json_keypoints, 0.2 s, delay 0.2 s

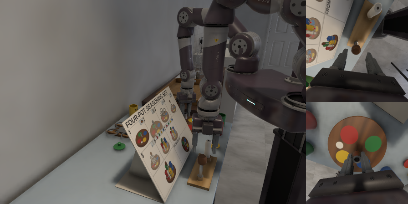R 236 -390 71, 0 0 -100, 99 11 0, 25. L 288 57 146, 0 0 -100, -97 26 1, 56. Base. Camera 547 698 582, -11 -92 -37, -99 12 1
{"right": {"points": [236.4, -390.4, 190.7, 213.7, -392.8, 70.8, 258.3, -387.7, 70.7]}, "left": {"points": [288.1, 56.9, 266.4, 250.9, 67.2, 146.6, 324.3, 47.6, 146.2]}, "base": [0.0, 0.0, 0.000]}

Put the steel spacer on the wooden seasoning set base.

{"right": {"points": [236.0, -390.3, 178.4, 218.2, -392.1, 58.5, 253.1, -388.1, 58.4]}, "left": {"points": [287.7, 57.1, 266.5, 250.5, 67.4, 146.7, 324.0, 47.8, 146.3]}, "base": [-0.1, 0.0, 0.000]}
